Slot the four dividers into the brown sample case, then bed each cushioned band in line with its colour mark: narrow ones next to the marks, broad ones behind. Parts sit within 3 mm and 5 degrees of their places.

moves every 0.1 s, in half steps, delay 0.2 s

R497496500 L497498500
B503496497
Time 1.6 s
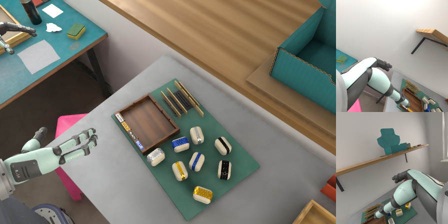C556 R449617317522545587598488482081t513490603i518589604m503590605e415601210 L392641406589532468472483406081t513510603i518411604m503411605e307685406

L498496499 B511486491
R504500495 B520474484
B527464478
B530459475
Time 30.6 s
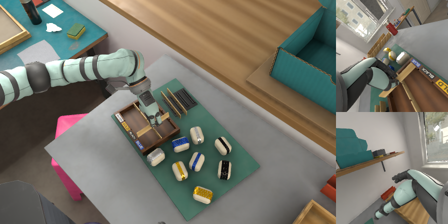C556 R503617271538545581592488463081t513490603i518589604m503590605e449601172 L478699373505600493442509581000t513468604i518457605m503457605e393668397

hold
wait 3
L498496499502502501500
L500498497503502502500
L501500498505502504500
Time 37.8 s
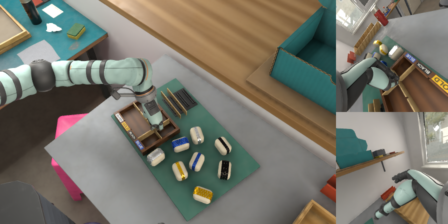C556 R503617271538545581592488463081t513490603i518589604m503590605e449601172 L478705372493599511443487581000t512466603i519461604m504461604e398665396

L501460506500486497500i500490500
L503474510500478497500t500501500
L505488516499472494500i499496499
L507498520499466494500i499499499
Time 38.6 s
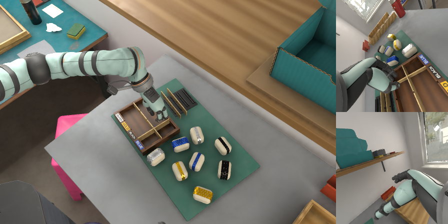C556 R503617271538545581592488463081t513490603i518589604m503590605e449601172 L480696377494599509424490564011t512473604i518448606m504450605e395662399

L509502519499464494500
L509502519500466493500
L507502520500466493500
L507504520499464494500
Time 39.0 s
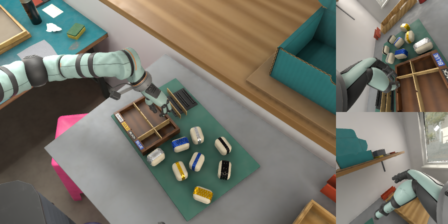C556 R503616271538545581592488463081t513490603i518589604m503590605e449601172 L483697382497600505407495537010t513472604i518450605m504450605e392664399

L507504518499464494500
L507502518499464494500
L509502519499464494500
L509502519500464493500
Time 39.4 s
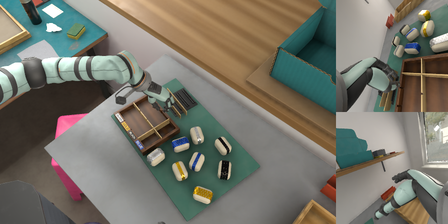C556 R503617271538545581592488463081t513490603i518589604m503590605e449601172 L485699386500600504401500511010t513472604i518450605m504450605e390666399

L507502518500464493500
L507502518499464494500
L507504520499464494500
L509506522499466494500
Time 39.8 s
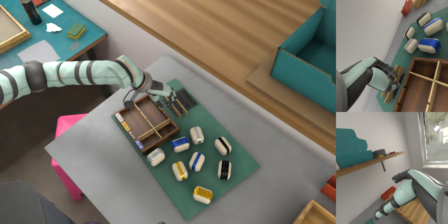C556 R503617271538545581592488463081t513490603i518589604m503590605e449601172 L487699390503600504401504487010t513472604i518450605m504450605e391668397

L509508522501466496500
L509510519501470496500
L507506515501478496500
L503504510500486497500
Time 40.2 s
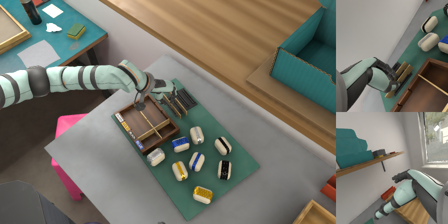C556 R503617271538545581592488463081t513490603i518589604m503590605e449601172 L490702395506600504410507457010t513472604i518450605m504450605e393671394

hold
L499498502
hold
hold
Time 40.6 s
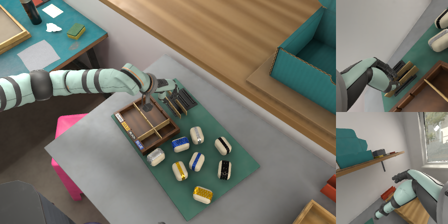C556 R503617271538545581592488463081t513490603i518589604m503590605e449601172 L491703397507600505416509447010t513472604i518450605m504450605e395672392

hold
L498498499
L498500499
L498504499
L498506499
L497508500
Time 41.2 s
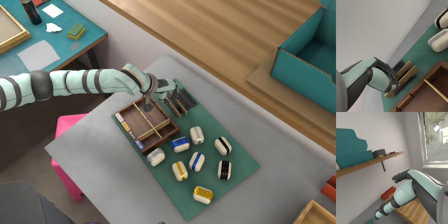C556 R503617271538545581592488463081t513490603i518589604m503590605e449601172 L491703397507600505416509447010t513472604i518450605m504450605e395672392

L497510500
L498510499
L498508499
L497506500
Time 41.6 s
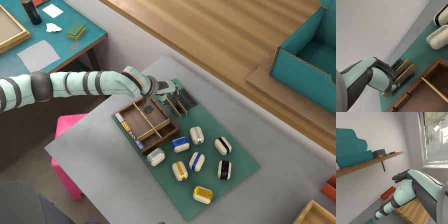C556 R503617271538545581592488463081t513490603i518589604m503590605e449601172 L491706397507600505415509447010t513472604i518450605m504450605e394673392

L497502500
hold
Lt500499500i500503500m500502500
Lt500496500i500506500m500505500
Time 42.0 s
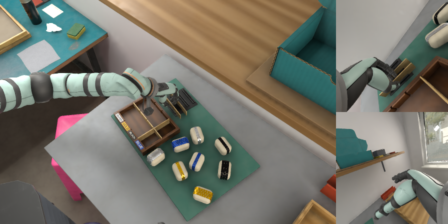C556 R503616271538545581592488463081t513490603i518589604m503590605e449601172 L491707397508600505415509447010t513472604i518450605m504450605e394673391

hold
Li500506499m500505500
Lt500497500m500505500
Li500501500
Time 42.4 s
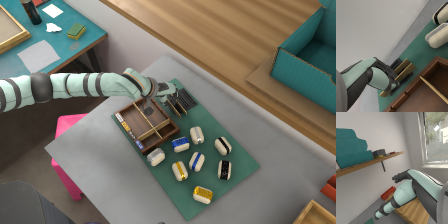C556 R503617271538545581592488463081t513490603i518589604m503590605e449601172 L491708397507600505415509447002t513469604i518455606m504454605e394673391

Lt501496499i499503499m500500499
Lt501490496i499507497m500502498
Lt502486494i499510495m500504497
Lt501487495i499509496
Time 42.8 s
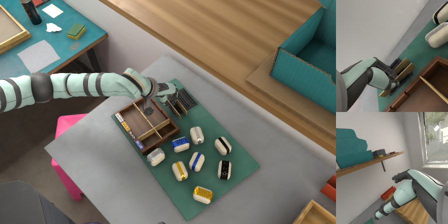C556 R503617271538545581592488463081t513490603i518589604m503590605e449601172 L491708397507600505415509447000t513469604i518456606m504456606e394673391

Li499510496m500505498
hold
hold
hold
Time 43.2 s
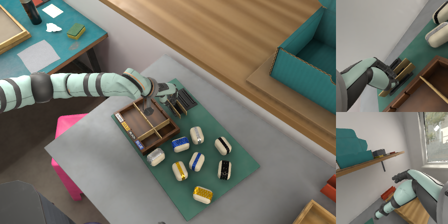C556 R503617271538545581592488463081t513490603i518589604m503590605e449601172 L491708397507600505416509447000t513467604i518457605m503456605e394674391

hold
L497492500
L497486500
L497472500
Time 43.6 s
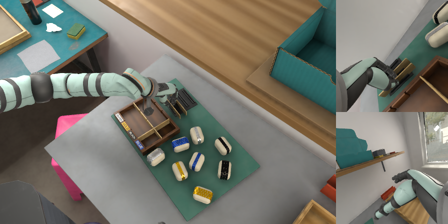C556 R503617271538545581592488463081t513490603i518589604m503590605e449601172 L491708397507600505416509447000t513467604i518457605m503456605e394674391

L498458499
L497450498500502500500
L494450498500506500500
L490460497500514500500
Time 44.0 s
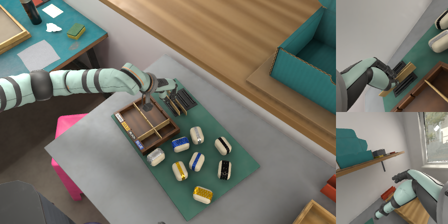C556 R503617271538545581592488463081t513490603i518589604m503590605e449601172 L491701397508600505415509447000t513467604i518457605m503456605e395672392

L484474498500524500500
L478488496500530500500
L475494494500534500500
L475498494500536500500
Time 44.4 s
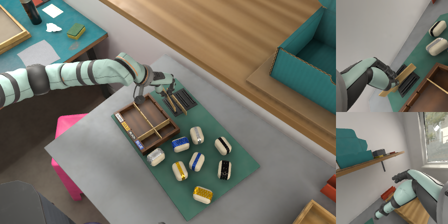C556 R503617271538545581592488463081t513490603i518589604m503590605e449601172 L489694397508600504409509459000t513467604i518457605m503456605e393669396

L476498495498536499500
L476498495498536499500
L475498494500536500500
L475498494499534502500
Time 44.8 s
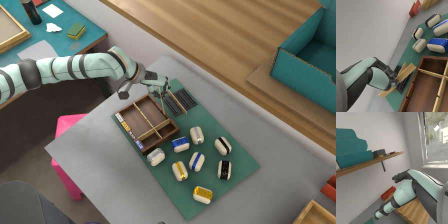C556 R503617271538545581592488463081t513490603i518589604m503590605e449601172 L484694395509600502402509485000t513467604i518457605m503456605e386668400

L475498494499534502500
L476498495500536500500
L478498493500536500500
L476498492500536500500
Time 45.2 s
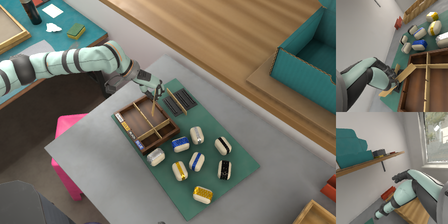C556 R503617271538545581592488463081t513490603i518589604m503590605e449601172 L479695394509600500401509512000t513467604i518457605m503456605e381666403

L475498494499536502500
L476498495499536502500
L478498493500536500500
L476498492500536500500
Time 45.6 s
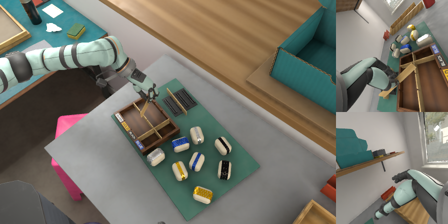C556 R503617271538545581592488463081t513490603i518589604m503590605e449601172 L474695392508600497408509539000t513467604i518457605m503456605e378664404

L475498494500536500500
L478500493500536500500
L482504494500534500500
L485510497500534503500
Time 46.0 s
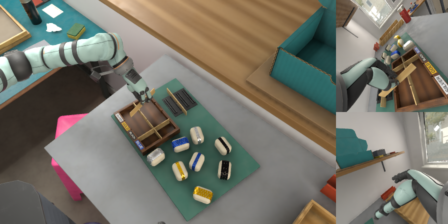C556 R503617271538545581592488463081t513490603i518589604m503590605e449601172 L469695391508600495423509563000t513467604i518457605m503456605e377664405

L488516496500530503500
L492516497500522500500
L494514498500514500500
L496508499
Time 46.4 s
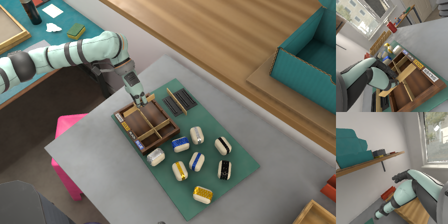C556 R503617271538545581592488463081t513490603i518589604m503590605e449601172 L466698390505600493440509579000t513467604i518457605m503456605e380664404

L497504500
hold
L498498499
hold
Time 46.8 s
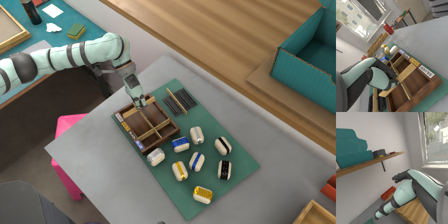C556 R503617271538545581592488463081t513490603i518589604m503590605e449601172 L466700390505600493443508582000t513467604i518457605m503456605e381665403

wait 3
L498496499502500501500
L500498497502498501500
L498500496502498501500
L498502496
L500504497
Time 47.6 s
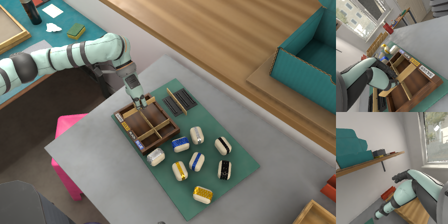C556 R503617271538545581592488463081t513490603i518589604m503590605e449601172 L466700390504600494443507582000t513467604i518457605m503456605e381664403

L498504499
hold
hold
hold
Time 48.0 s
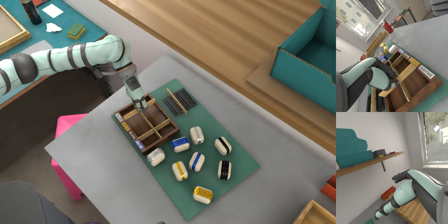C556 R503617271538545581592488463081t513490603i518589604m503590605e449601172 L466702389504600494442507581000t513467604i518457605m503456605e381665403

Lt500487495m501505497
hold
hold
L498498499499498502500
hold
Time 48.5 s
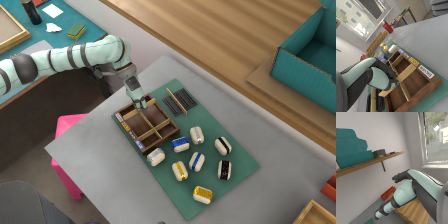C556 R503617271538545581592488463081t513490603i518589604m503590605e449601172 L466702389504600494442507581000t512467604i518457605m504456605e381665403

L500500500
L499504502
L497506500
L497508500
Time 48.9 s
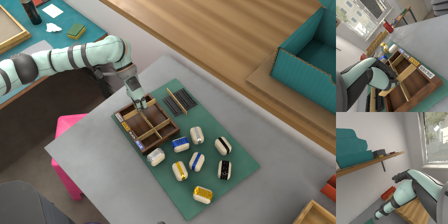C556 R503617271538545581592488463081t513490603i518589604m503590605e449601172 L466702389503600494441507581000t512467604i518457605m504456605e382665403

L498506499
L498504499
hold
hold
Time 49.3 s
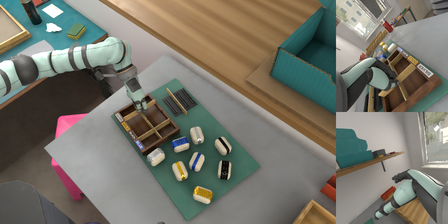C556 R503617271538545581592488463081t513490603i518589604m503590605e449601172 L466704390503600494441507581000t512467604i518457605m504456605e382666403

hold
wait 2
Lt501493498i499504499m500502499
Lt500501500i500501500m500501500
Li500499500m500499500
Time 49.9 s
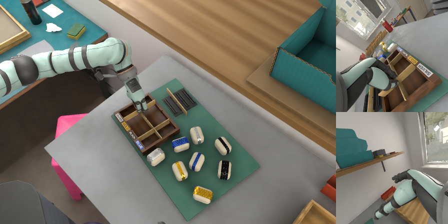C556 R503617271538545581592488463081t513490603i518589604m503590605e449601172 L466704390503600494441507581000t512467604i518457605m504456605e382666402

Lt500502500i500499500m500498500
Lt500502500i500498500m500498500
hold
Li500499499
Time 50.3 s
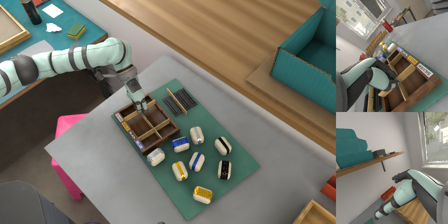C556 R503617271538545581592488463081t513490603i518589604m503590605e449601172 L466704390503600494441507581001t512469604i518456606m504455605e382666402

hold
hold
L498494499t499502500
L497490500
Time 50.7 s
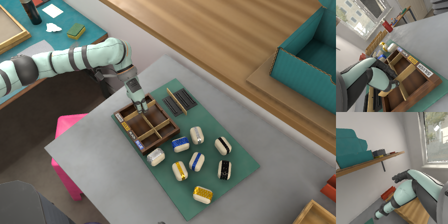C556 R503617271538545581592488463081t513490603i518589604m503590605e449601172 L466704390503600494441507581003t513469604i518455605m504454605e382666402

L499484502502500501500t500501500i500497500m500498499
L500482500505500504500t501497501i500503501m500505500
L497484500510500507500i500503501m500504501
L497488500514502508500t501496501i500505500m500504501
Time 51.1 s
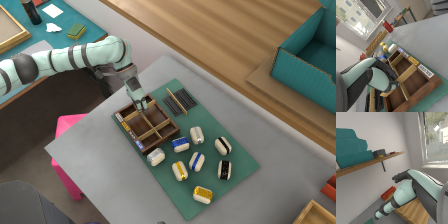C556 R503617271538545581592488463081t513490603i518589604m503590605e449601172 L466702390502600495441506581005t512471604i518453605m504453605e382665403

L498490499516502509500t500495500m500502500
L498496499514502511500t500498499i500503499
L500502500511502508500t500494498i499505499m500503499
L500508500506500505500t501490496i499508497m500504498
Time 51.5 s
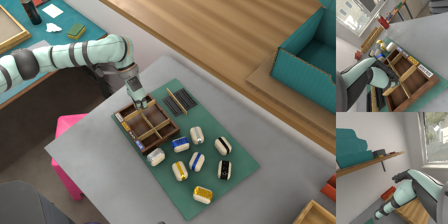C556 R503617271538545581592488463081t513490603i518589604m503590605e449601172 L466701390497600504442495581000t513467605i518457606m504457606e384662404

L497512500t501492498i499506498m500503499
L496516499t501496499i500502499m500500499
L497516500i500502499m500501500
L497514500
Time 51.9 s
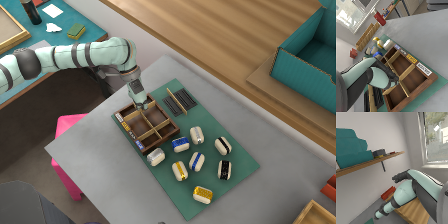C556 R503617271538545581592488463081t513490603i518589604m503590605e449601172 L466703390492599509443488581000t512466604i518460605m504460605e386661404

L497510500
L497510500t501494498i500502499
Lt501490496i499504498m500502499
Lt502489496i499505498
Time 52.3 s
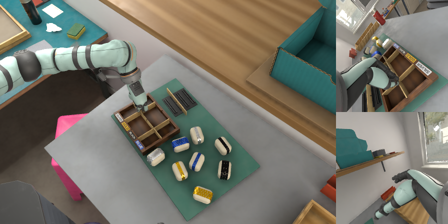C556 R503616270538545581592488463081t513490603i518589604m503590605e449601172 L466705390493599510443488581000t512467605i518461604m504461604e386662403

hold
Lt502489496
Li500504498
Lt501489496
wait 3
Lt501490496
Li500504498
hold
Li500503498
hold
L495498504t500496498i500499500m500497501
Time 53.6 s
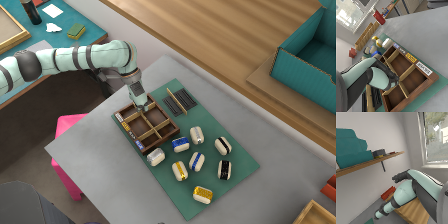C556 R503617271538545581592488463081t513490603i518589604m503590605e449601172 L466705390492599510443488581000t512466604i519461604m504462604e386662403

L495488504t500503499i500491501m500491501
L496468502t499509500i501485502m500489501
L500452500501496498500m500489501
L504456501500488497500t500507501i500491500
L510470503500482497500t501502501i499497499
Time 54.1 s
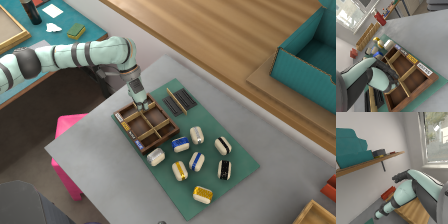C556 R503617271538545580592488463081t513490603i518589604m503590605e449601172 L466702391492599509443488581001t512469603i519455606m504455605e386660404

L518486506498474496500
L521496508499468494500i499500500
L521502508499464494500i499501500
L521502508499464494500
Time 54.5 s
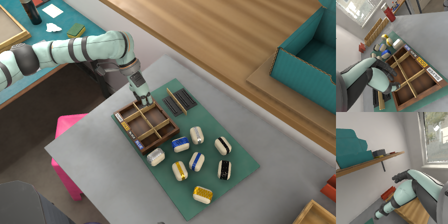C556 R503616271538545581592488463081t513490603i518589604m503590605e449601172 L469696391493599508432489572015t512475604i519447605m504448605e386658405

L522502507499464494500t500499500
L522502507499464494500t501499500i499501500e503514492
L521504508500464493500
L523502509500464493500
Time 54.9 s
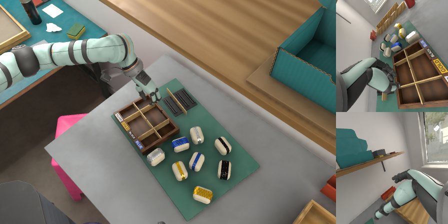C556 R503616271538545581592488463081t513490603i518589604m503590605e449601172 L475697393495600505413493548014t512474604i518447605m504448605e385659405

L524502508499464494500
L522502507499464494500
L521502508499464494500
L521502508499464494500
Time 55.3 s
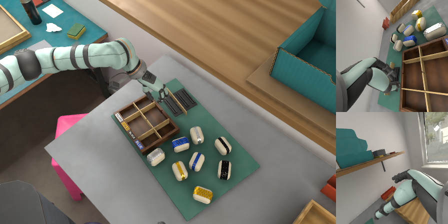C556 R503616271538545581592488463081t513490603i518589604m503590605e449601172 L480698395498600504403497526013t513474604i517448605m504448605e386661403

L522502507500464493500
L522500507500464493500
L522502507499464494500
L521502508501464496500
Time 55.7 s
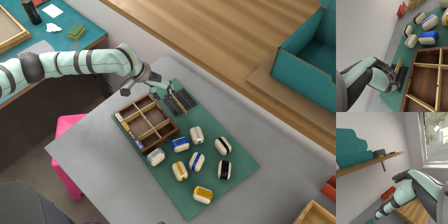C556 R503617271538545581592488463081t513490603i518589604m503590605e449601172 L486699397501600503400502494013t513474604i517448605m504448605e389663402

L521504508501466496500
L522506507499466494500
L522508507499466494500
L521510508502468494500
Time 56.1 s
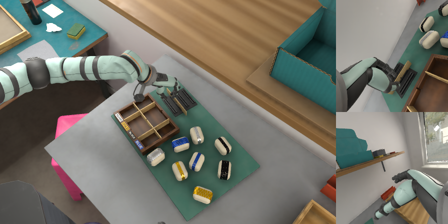C556 R503617271538545581592488463081t513490603i518589604m503590605e449601172 L491700399504600503404504471013t513474604i517448605m504448605e393665398

L515508506501476496500
L509504504500484497500
L504500501
hold
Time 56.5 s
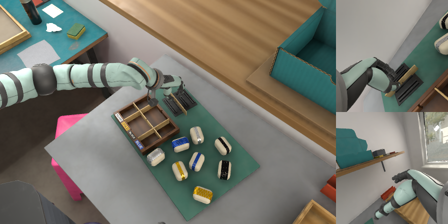C556 R503617271538545581592488463081t513490603i518589604m503590605e449601172 L496703400506600503415507449013t513474604i517448605m504448605e398667394

hold
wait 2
L497500500
L497502500
L498504499501500498500
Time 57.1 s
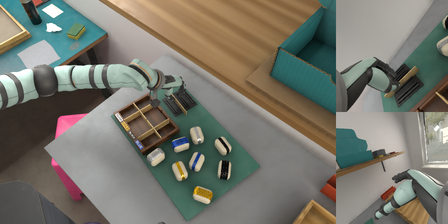C556 R503617271538545581592488463081t513490603i518589604m503590605e449601172 L497703401507600504415508447013t513474604i517448605m504448605e399668393

L498506499
L498508499
L497510500
L497510500
